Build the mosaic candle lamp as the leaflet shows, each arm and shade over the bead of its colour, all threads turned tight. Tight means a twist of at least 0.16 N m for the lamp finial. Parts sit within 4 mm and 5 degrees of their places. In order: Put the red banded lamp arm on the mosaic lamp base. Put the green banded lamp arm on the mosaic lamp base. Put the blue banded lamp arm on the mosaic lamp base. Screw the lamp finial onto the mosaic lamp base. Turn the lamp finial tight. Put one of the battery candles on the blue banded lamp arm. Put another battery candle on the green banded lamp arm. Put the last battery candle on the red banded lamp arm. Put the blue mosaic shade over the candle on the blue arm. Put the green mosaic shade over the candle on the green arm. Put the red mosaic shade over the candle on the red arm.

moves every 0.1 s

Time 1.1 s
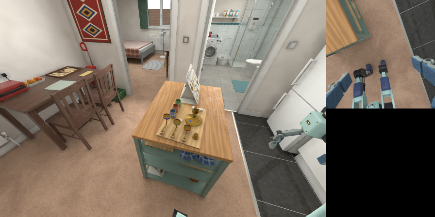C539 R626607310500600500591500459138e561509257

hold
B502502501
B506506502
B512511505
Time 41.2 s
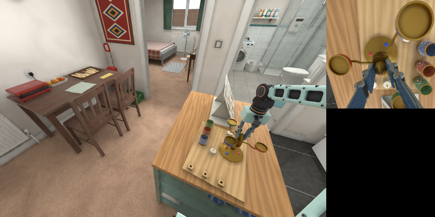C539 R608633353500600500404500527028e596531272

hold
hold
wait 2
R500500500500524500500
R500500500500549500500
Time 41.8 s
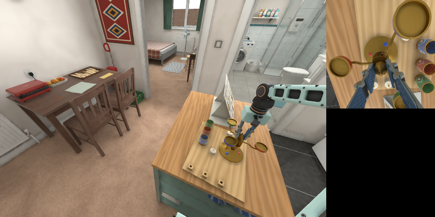C539 R608633353500600500409500541028e594531272

R500500500500557500500
R500499499500558499500
R501499499500558499500
R501499499499558499500
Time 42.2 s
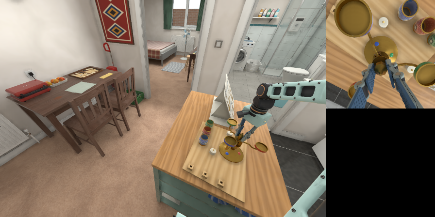C539 R608633353500600500472500596028e588527275

R501499499499558499500
R501499498499559499500
R501499498499558499500
R501499498499558499500
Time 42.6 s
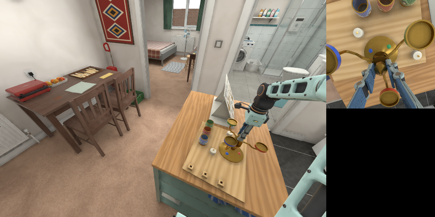C539 R608633353499600500556500583028e582525278

R502499498499558499500
R501499498499559499500
R501499497499558499500
R501499497498557500500
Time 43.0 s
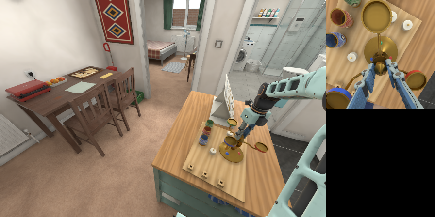C539 R608633353499600501600501510028e576524281

R501498497498557500500
R501498497499557499500
R501498497499558499500
R501498497499557500500
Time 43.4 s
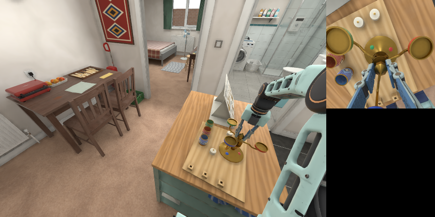C539 R608634353499600501578501438028e571523284

R501498497499557500500
R501498498499557499500
R501498498499558499500e491500506
R501498498499558500500
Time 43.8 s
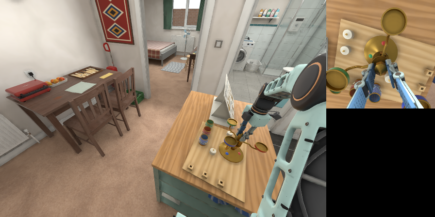C539 R608634353499600501491501400028e566523287

R501498498499557500500
R501498498499557499500
R501497499499557500500
R501497499499557500500
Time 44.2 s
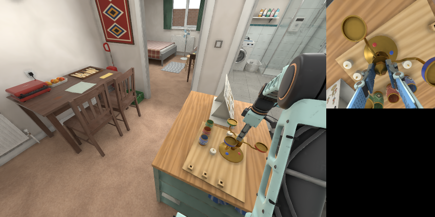C539 R608634353499600501418500443028e561524289

R502497499499557500500
R502497499499559500500
R502497499499558500500
R502497499499554500500
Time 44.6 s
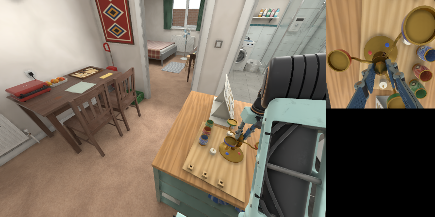C539 R608634353500600501403500525028e555525293

R503497499499534500500
R503497499500512499500
R503497499500502499500
hold
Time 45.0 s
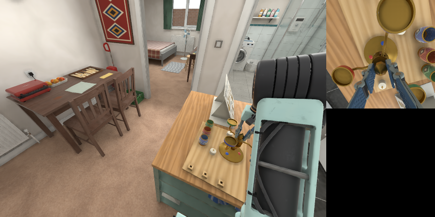C539 R608634353500600500416500554028e553526295

R500499500500500500500
hold
hold
hold
R500499500500500500500
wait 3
R500499500500500500511
R500500500
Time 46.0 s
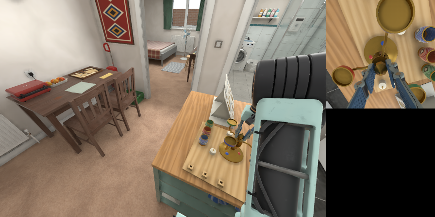C539 R608634353500600500416500554031e553526295

hold
hold
hold
R500500499500483500500
